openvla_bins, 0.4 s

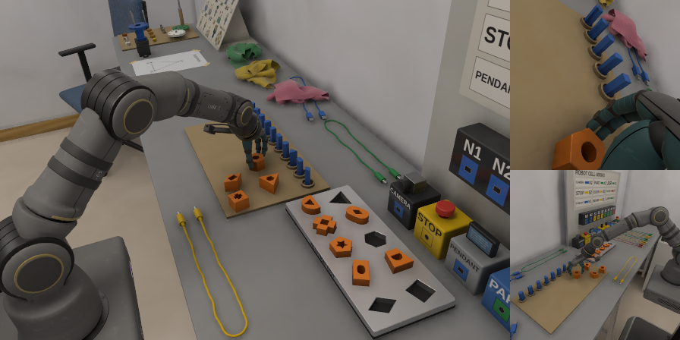R 2 -31 1107, 7 83 56, 42 -53 74, 49, tips 12 8 105, 20 70 106, 5 70 106. Base. Camera 635, -7 -82 -56

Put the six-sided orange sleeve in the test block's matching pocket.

128 128 128 128 128 128 121 129 133 128 128 124 128 128 122 128 128 128 128
